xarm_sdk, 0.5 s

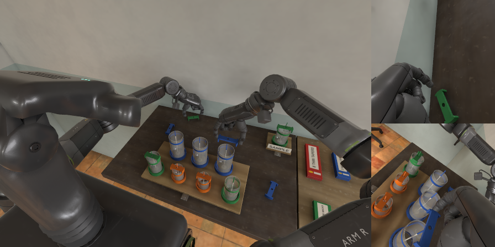R 430 -139 188, -9 0 -100, 1 100 0, 43, tips 15 6 124, 15 85 125, 6 45 64, -10 41 58, -22 41 53. L 680 87 38, 17 9 -98, -49 87 0, 48, tips 15 -4 124, 15 -89 125, 6 -44 74, -10 -41 66, -22 -39 59. Base. Camera -5 -198 652, 66 32 -68, 39 -92 -6
right.set_servo_cartesian([430.3, -139.3, 187.8, -179.9, -5.0, 179.6])
right.set_gripper_position(383)
right.move_thumb(14.7, 6.4, 124.2)
right.move_index(15.3, 84.9, 125.4)
right.move_middle(6.0, 44.6, 64.3)
right.move_ring(-10.3, 41.4, 57.6)
right.move_little(-21.7, 40.9, 52.5)
left.set_servo_cartesian([680.1, 87.3, 38.1, -180.0, 11.1, -150.4])
left.set_gripper_position(425)
left.move_thumb(14.8, -3.6, 124.4)
left.move_index(15.2, -89.3, 125.2)
left.move_middle(6.0, -43.8, 74.5)
left.move_ring(-9.7, -40.5, 66.3)
left.move_little(-21.6, -39.5, 59.4)
base.move(0.0, 0.0, 0.0)

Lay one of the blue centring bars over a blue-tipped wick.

right.set_servo_cartesian([430.9, -139.9, 154.0, -179.9, -5.0, 179.6])
right.set_gripper_position(249)
right.move_thumb(15.0, 14.9, 124.2)
right.move_index(15.4, 77.6, 125.2)
right.move_middle(6.0, 44.7, 64.3)
right.move_ring(-10.6, 41.7, 57.3)
right.move_little(-21.1, 40.4, 53.2)
left.set_servo_cartesian([680.4, 87.4, 18.8, -180.0, 11.1, -150.3])
left.move_thumb(14.8, -3.3, 124.4)
left.move_index(15.3, -89.5, 125.2)
left.move_middle(6.0, -43.9, 74.6)
left.move_ring(-9.7, -40.5, 65.5)
left.move_little(-21.4, -39.5, 59.3)
base.move(-0.1, 0.1, 0.0)
